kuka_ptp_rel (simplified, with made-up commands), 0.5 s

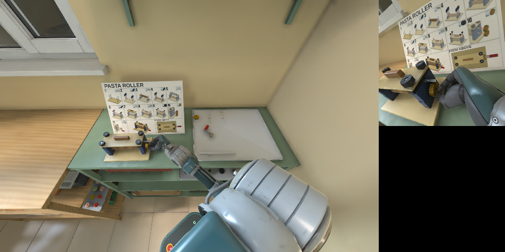R joints -12 13 -7 116 6 -38 74, 511 -115 33, 54 65 -54, 77 -64 1, 0, tips 14 36 124, 17 52 124, 6 44 74, -10 41 66, -21 39 60. Torso joints 723. Base. Head -39 50. Camera 105 -58 620, 50 -40 -77, -63 -78 -1

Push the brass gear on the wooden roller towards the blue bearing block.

PTP_REL {A1 -4.13, A2 4.75, A3 3.07, A4 5.57, A5 4.55, A6 -0.79, A7 0.48}
GRIP(1.4)
SET_thumb({thumb_x 1.2, thumb_y 0.1, thumb_z 1.1})
SET_index({index_x 1.0, index_y -5.0, index_z -1.6})
SET_base({forward 0.7, left 1.1, turn_left 0.29})
